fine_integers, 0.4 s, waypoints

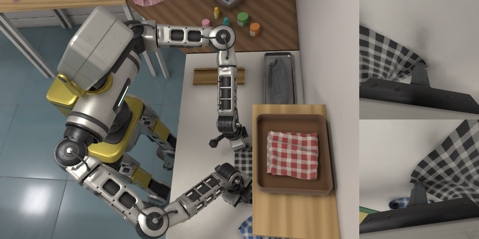R 518 -104 16, 26 -8 -96, 30 95 1, 0. L 451 108 15, 20 11 -97, -52 86 0, 0. Base. Camera 592 -376 1222, -30 38 -88, 92 34 -17
51790,-10362,1574,4346,28373,-515,0,45064,10757,1540,-7860,28100,847,0,0,0,0

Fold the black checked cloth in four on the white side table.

48004,-12190,1243,6218,29616,-451,211,41441,9558,1213,-10034,28666,591,0,-1,2,-1
